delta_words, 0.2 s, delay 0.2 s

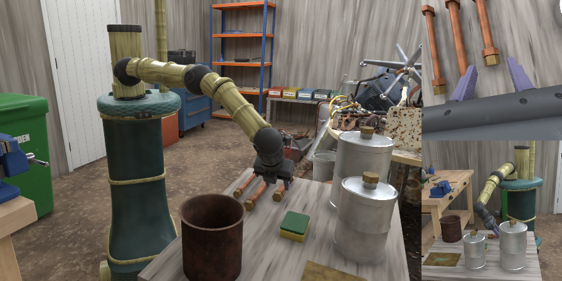R 216 426 840, 29 82 50, 88 -2 -48, 51. Camera 500, 0 31 95, 100 0 0

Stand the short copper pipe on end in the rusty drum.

R right 5 down 16 away 10 tipaway 0
